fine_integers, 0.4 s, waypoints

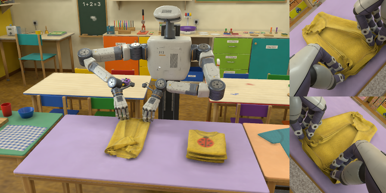R 442 -229 18, 2 17 -99, 93 35 8, 0, tips 16 38 126, 24 52 126, 4 53 125, -13 48 122, -28 49 109. L 449 -111 18, 2 -17 -99, -94 35 -8, 0, tips 15 -39 125, 20 -54 127, 4 -54 124, -13 -48 122, -28 -49 109. Camera 1933 89 752, -92 -13 -37, -13 99 -1
44249,-22922,1834,-17354,-25122,-2319,0,1588,3849,12557,2415,5177,12614,419,5348,12488,-1299,4764,12205,-2799,4858,10945,44870,-11055,1773,17374,-25088,2281,17,1485,-3905,12483,2043,-5402,12666,430,-5442,12443,-1296,-4757,12206,-2790,-4887,10948

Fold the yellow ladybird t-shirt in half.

43838,-23065,2478,-17360,-25040,-2260,0,1849,7279,10907,1903,3424,11829,467,4522,12095,-1279,4674,12176,-2789,4926,10927,44524,-11045,2502,17376,-25056,2205,0,1868,-7061,10948,1953,-3389,11834,470,-4654,12090,-1289,-4821,12197,-2779,-4933,10911
